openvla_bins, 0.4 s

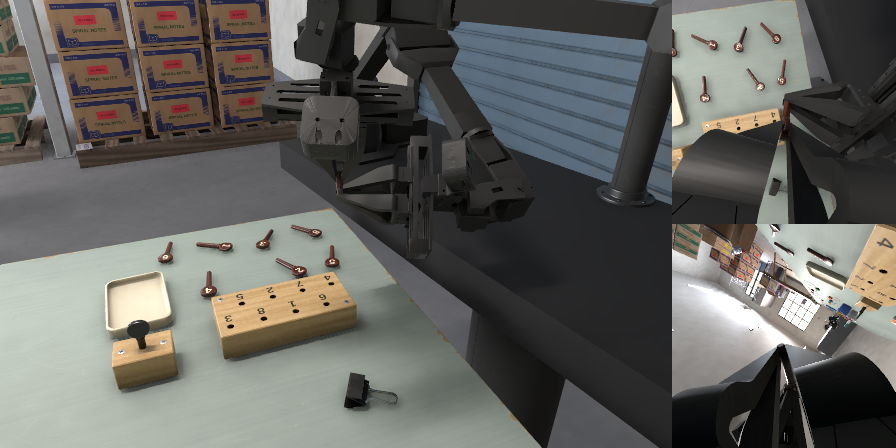R 12 -38 601, -100 -5 4, -6 94 -33, 6. L 4 -58 556, 1 71 71, 100 5 -6, 5. Camera 381, -1 -89 -45

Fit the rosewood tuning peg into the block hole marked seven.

128 128 128 128 127 128 132 128 128 128 128 127 128 0
